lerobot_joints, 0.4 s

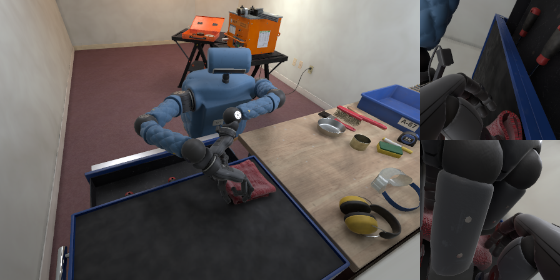R joints 119 47 -90 70 119 -58 -60, 723 -269 138, 43 2 -90, 28 95 15, 37, tips 17 21 123, 26 76 124, 6 72 124, -13 41 66. L joints 122 -19 -90 58 68 -48 8, 614 -274 141, 57 -2 -82, -25 95 -19, 39, tips 17 -17 123, 26 -73 124, 6 -73 124, -13 -40 67. Torso joints 186. Camera 1043 -532 715, -69 34 -64, 42 91 3
{"right_j1.pos": 118.7, "right_j2.pos": 46.9, "right_j3.pos": -89.7, "right_j4.pos": 70.3, "right_j5.pos": 118.5, "right_j6.pos": -57.5, "right_j7.pos": -60.2, "right_grip.pos": 39, "right_thumb_x.pos": 17.0, "right_thumb_y.pos": 20.7, "right_thumb_z.pos": 123.3, "right_index_x.pos": 26.2, "right_index_y.pos": 76.3, "right_index_z.pos": 124.3, "right_middle_x.pos": 5.6, "right_middle_y.pos": 72.3, "right_middle_z.pos": 124.4, "right_ring_x.pos": -13.2, "right_ring_y.pos": 40.7, "right_ring_z.pos": 66.3, "left_j1.pos": 121.8, "left_j2.pos": -18.7, "left_j3.pos": -90.4, "left_j4.pos": 58.5, "left_j5.pos": 68.1, "left_j6.pos": -48.1, "left_j7.pos": 8.3, "left_grip.pos": 41, "left_thumb_x.pos": 17.1, "left_thumb_y.pos": -17.1, "left_thumb_z.pos": 122.6, "left_index_x.pos": 25.9, "left_index_y.pos": -72.6, "left_index_z.pos": 124.4, "left_middle_x.pos": 5.6, "left_middle_y.pos": -72.6, "left_middle_z.pos": 124.4, "left_ring_x.pos": -13.1, "left_ring_y.pos": -40.0, "left_ring_z.pos": 66.5, "t1.pos": 185.9}

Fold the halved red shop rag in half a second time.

{"right_j1.pos": 120.1, "right_j2.pos": 46.4, "right_j3.pos": -88.9, "right_j4.pos": 68.1, "right_j5.pos": 119.0, "right_j6.pos": -60.1, "right_j7.pos": -60.9, "right_grip.pos": 43, "right_thumb_x.pos": 17.1, "right_thumb_y.pos": 18.1, "right_thumb_z.pos": 123.3, "right_index_x.pos": 26.2, "right_index_y.pos": 76.0, "right_index_z.pos": 124.3, "right_middle_x.pos": 5.6, "right_middle_y.pos": 75.3, "right_middle_z.pos": 124.4, "right_ring_x.pos": -13.3, "right_ring_y.pos": 40.6, "right_ring_z.pos": 66.0, "left_j1.pos": 124.4, "left_j2.pos": -18.3, "left_j3.pos": -90.2, "left_j4.pos": 58.0, "left_j5.pos": 71.4, "left_j6.pos": -48.5, "left_j7.pos": 6.9, "left_grip.pos": 45, "left_thumb_x.pos": 17.5, "left_thumb_y.pos": -15.4, "left_thumb_z.pos": 123.6, "left_index_x.pos": 25.9, "left_index_y.pos": -74.6, "left_index_z.pos": 124.5, "left_middle_x.pos": 5.6, "left_middle_y.pos": -75.4, "left_middle_z.pos": 124.4, "left_ring_x.pos": -13.3, "left_ring_y.pos": -39.9, "left_ring_z.pos": 66.5, "t1.pos": 184.7}
